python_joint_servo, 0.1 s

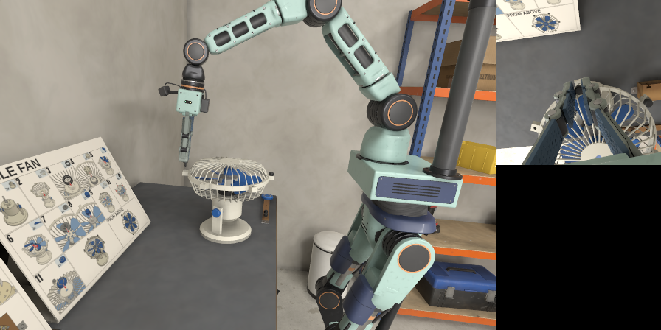R joints -9 38 3 81 -3 55 4, 618 109 240, 10 1 -100, 14 -99 0, 13. Torso joints 428. Base. Camera 369 941 449, 7 -96 -26, -99 -10 7
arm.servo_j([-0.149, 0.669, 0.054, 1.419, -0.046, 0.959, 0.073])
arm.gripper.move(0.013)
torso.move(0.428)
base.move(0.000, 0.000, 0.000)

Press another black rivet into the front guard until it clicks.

arm.servo_j([-0.147, 0.669, 0.054, 1.419, -0.044, 0.959, 0.072])
arm.gripper.move(0.000)
